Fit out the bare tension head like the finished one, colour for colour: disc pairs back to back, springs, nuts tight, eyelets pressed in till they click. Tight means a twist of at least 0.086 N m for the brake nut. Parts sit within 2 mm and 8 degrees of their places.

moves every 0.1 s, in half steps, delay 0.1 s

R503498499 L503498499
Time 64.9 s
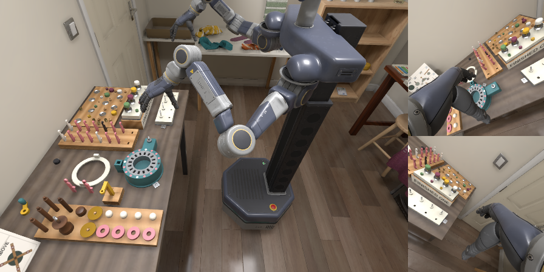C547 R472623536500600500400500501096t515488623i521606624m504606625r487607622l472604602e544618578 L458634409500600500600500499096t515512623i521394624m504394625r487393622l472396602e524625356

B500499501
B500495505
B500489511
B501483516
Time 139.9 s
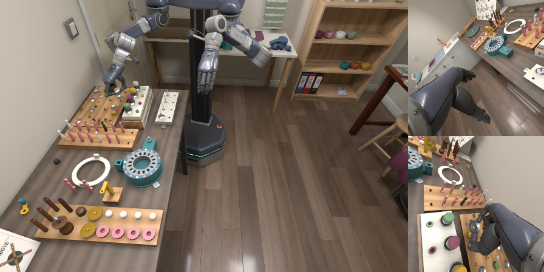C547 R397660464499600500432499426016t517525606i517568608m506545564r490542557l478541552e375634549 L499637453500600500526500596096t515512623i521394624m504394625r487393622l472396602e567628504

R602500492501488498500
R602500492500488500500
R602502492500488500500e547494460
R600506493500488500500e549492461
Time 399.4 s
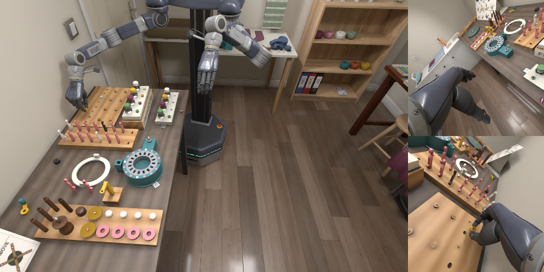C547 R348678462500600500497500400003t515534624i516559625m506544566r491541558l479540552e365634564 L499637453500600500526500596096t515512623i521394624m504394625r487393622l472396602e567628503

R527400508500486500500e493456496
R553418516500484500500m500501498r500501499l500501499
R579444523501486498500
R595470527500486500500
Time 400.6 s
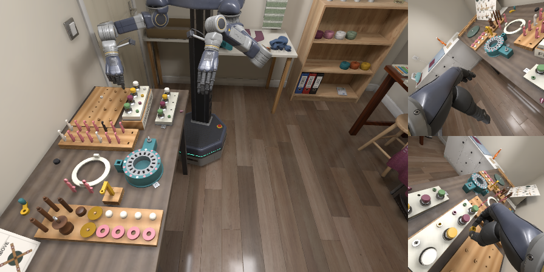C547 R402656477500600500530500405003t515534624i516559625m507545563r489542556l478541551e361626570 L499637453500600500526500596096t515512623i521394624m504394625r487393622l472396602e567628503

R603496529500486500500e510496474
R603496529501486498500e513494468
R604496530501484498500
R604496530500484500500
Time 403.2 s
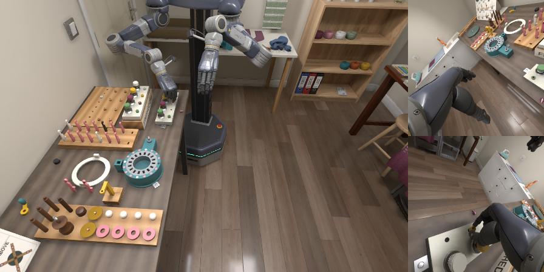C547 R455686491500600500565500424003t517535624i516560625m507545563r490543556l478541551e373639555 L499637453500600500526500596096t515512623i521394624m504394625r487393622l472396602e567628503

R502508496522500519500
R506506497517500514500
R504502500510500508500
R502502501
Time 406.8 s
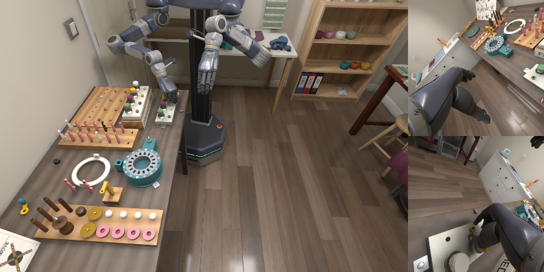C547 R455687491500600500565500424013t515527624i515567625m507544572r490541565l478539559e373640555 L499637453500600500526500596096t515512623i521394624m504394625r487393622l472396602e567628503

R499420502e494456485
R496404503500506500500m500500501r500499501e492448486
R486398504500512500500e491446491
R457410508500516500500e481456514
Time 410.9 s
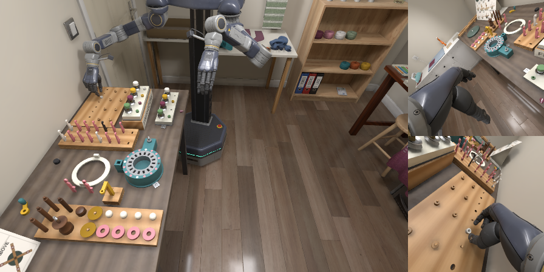C547 R350687504500600500495500400013t515527624i515567625m506544574r490540566l479539559e362645606 L499637453500600500526500596096t515512623i521394624m504394625r487393622l472396602e567628503

R504522502
R501510503
hold
hold
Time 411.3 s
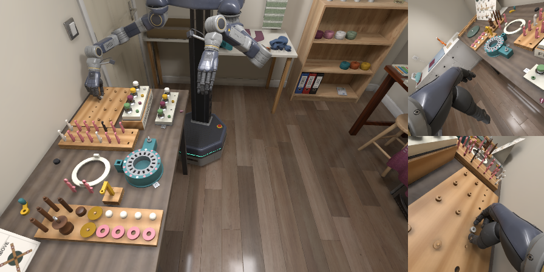C547 R351692504500600500495500400013t515527624i515567625m506544574r490540566l479539559e364647606 L499637453500600500526500596096t515512623i521394624m504394625r487393622l472396602e567628503

Rt500505500i500496500
hold
Ri500495500
Rt500504500i500494500
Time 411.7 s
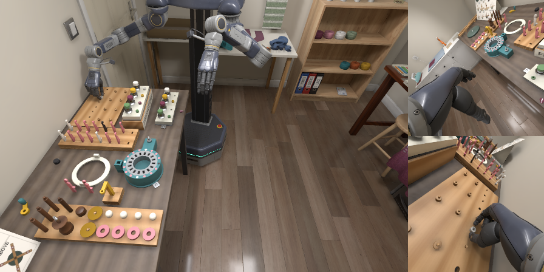C547 R351692504500600500495500400009t515531624i515565626m506544574r490540566l479539559e364647606 L499637453500600500526500596096t515512623i521394624m504394625r487393622l472396602e567628503

Rt500499500i501493500
Ri501492499
Ri501491499
hold
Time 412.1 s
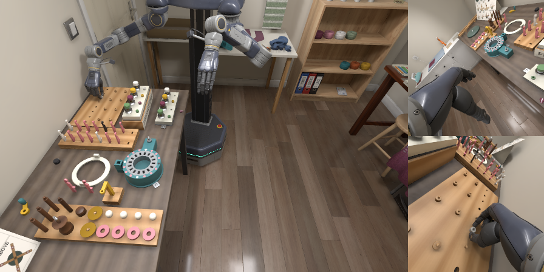C547 R351692504500600500495500400007t515530624i516560626m506544574r490540566l479539559e364647606 L499637453500600500526500596096t515512623i521394624m504394625r487393622l472396602e567628503

Rt500502500i500497499
Rt501507499i501494498m500500499r500500499
Rt501512497i502491496m500500497r500500497l500500497
Rt501513496i502488496
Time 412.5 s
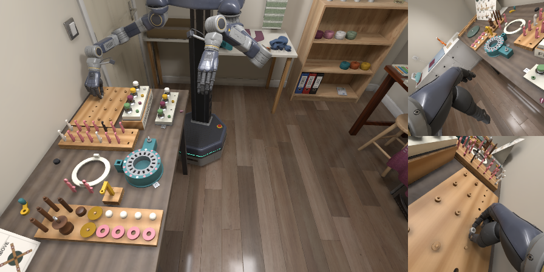C547 R351692504500600500495500400006t515530625i516557626m506544574r490540565l479539559e364647606 L499637453500600500526500596096t515512623i521394624m504394625r487393622l472396602e567628503

R502498501m500500497r500500497l501500497
R502496501t501512496i502488496m500500497r500500497l501501498
R502490501t501510497i502489496m500500497l501501498
R502484501t500506499i501493498m500500497r500500497l500500498
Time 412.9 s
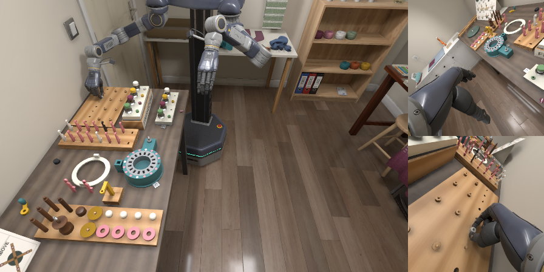C547 R351692504500600500495500400004t515532624i516557626m507544570r490540561l479540555e364647606 L499637453500600500526500596096t515512623i521394624m504394625r487393622l472396602e567628503

R502476501t500505499i500494498m500500497r500501498l500500498
R502464501m500500497l500501499e490478497
R502444501m500500499r500502499e486468497
R502420501e483460493
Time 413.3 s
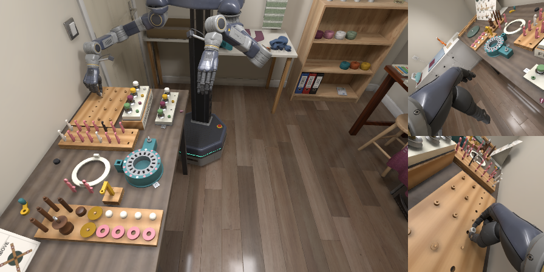C547 R351685504500600500495500400005t515531624i516557626m507544566r490541559l479541553e362645606 L499637453500600500526500596096t515512623i521394624m504394625r487393622l472396602e567628503

R506406501500496500500e482454490
R515400501501488498500e482448488
R535408503501484498500e486458488
R562428504500484500500t500507498i501494498r500500501e490466492
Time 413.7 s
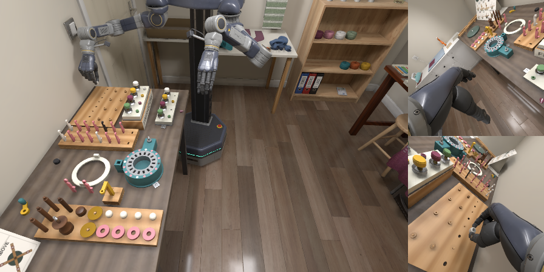C547 R353665504500600500501500400005t515531624i516557626m507544566r490542559l479541553e359635605 L499637453500600500526500596096t515512623i521394624m504394625r487393622l472396602e567628503

R585452503500484500500
R598476504500482500500
R605490505498482499500t500506499e500502488
R605496505498484499500t500507499i501493498r500500499e499498486
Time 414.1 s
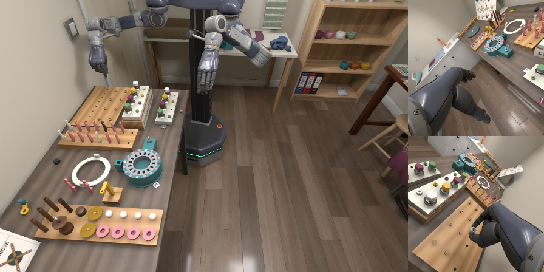C547 R372656504499600500514500401005t515531624i516557626m507544566r490542560l479541554e357630603 L499637453500600500526500596096t515512623i521394624m504394625r487393622l472396602e567628503

R605498505501484498500t501508498i502492497m500500499e497496476
R605498503501482498500t501510497i502491497m500500498r499501498l500500499e497496469
R605496503500482500500t501508498i501492498l500500498e497494460
R605494505500484500500t500506499i500494499l500500499e498492453
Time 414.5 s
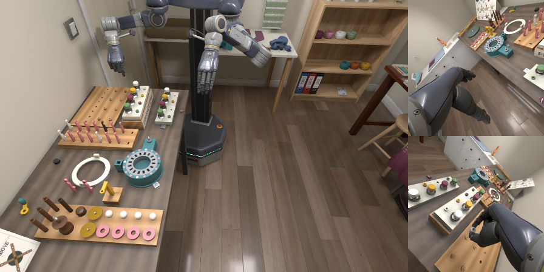C547 R395656505500600500527500404004t515531624i517557626m507544565r490542558l478541553e357629599 L499637453500600500526500596096t515512623i521394624m504394625r487393622l472396602e567628503

R605496505500484500500i500494498m500500501e499490447
R605496505500482500500r500499501l501500501e501488441
R605496505501482498500m500500502e504488434
R603496504501484498500e511486426
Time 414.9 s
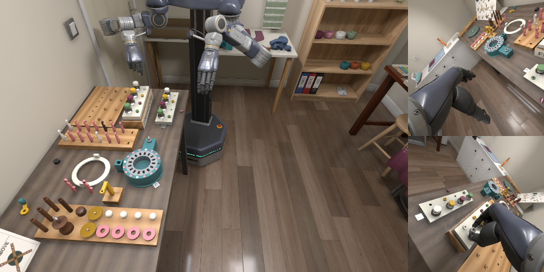C547 R418655506499600500539500408005t515531625i516558626m507544566r490542558l479541553e357627587 L499637453500600500526500596096t515512623i521394624m504394625r487393622l472396602e567628503

R603496504498484499500e518486421
R605496505498484499500e527486414
R603506504500482500500e531490414
R598522504500482500500e538500418
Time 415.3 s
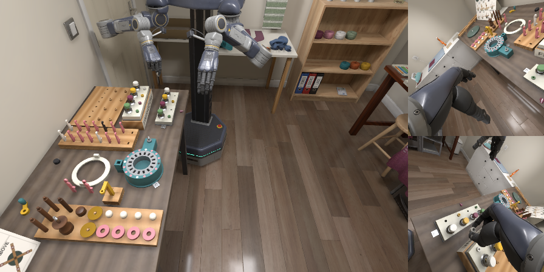C547 R440655507500600500550500414005t515531625i516558626m507544567r490542559l479541553e361623570 L499637453500600500526500596096t515512623i521394624m504394625r487393622l472396602e567628503

R579546505498484499500e535518441
R553572504499484497500e521540475
R528590504501484498500t500507498i501493498
R509596505500484500500t501508497i502492497m500500499
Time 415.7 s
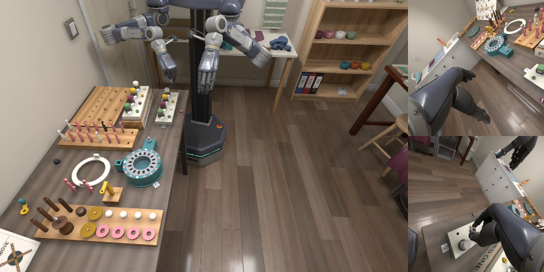C547 R456667507500600501561500421005t515531625i516558626m507544567r490542559l479541553e367626557 L499637453500600500526500596096t515512623i521394624m504394625r487393622l472396602e567628503

R501584503498486499500t501510497i502491497m500500498r500501499l500500499
R499564502498490499500t501510497i502489497m500500497r500501498e498532520
R497542501500494500500t501511497i501488496m500501498l500501498
R499518502t500508498i500492497
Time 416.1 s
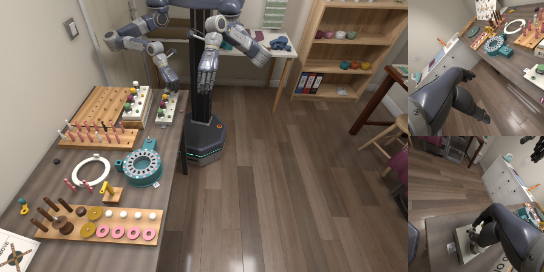C547 R456684507500600500568500427004t515532624i517557626m507544564r490542557l478541552e368637561 L499637453500600500526500596096t515512623i521394624m504394625r487393622l472396602e567628503

R499504502t500506499i500495498l501500500
Rm500499502r500500501l501499502
Rr500499502
Rm500499502
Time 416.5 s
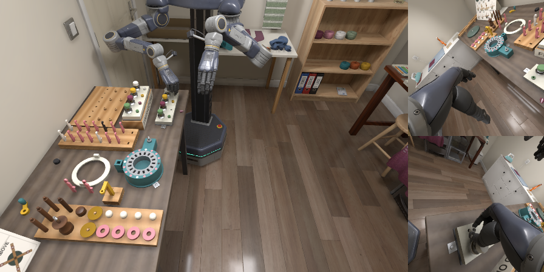C547 R456686507500600501569500427005t515531625i516558626m507544565r490542558l479541552e368638561 L499637453500600500526500596096t515512623i521394624m504394625r487393622l472396602e567628503

hold
hold
R501500503
hold
R499500502
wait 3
R504502502510500510500
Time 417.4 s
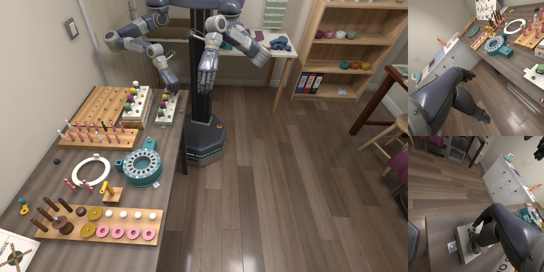C547 R456686507500600501569500427004t515531625i516558626m507544566r490542559l479541553e368638561 L499637453500600500526500596096t515512623i521394624m504394625r487393622l472396602e567628503

R507504499519500520500
R508504498516500516500
R505504498510500508500
hold
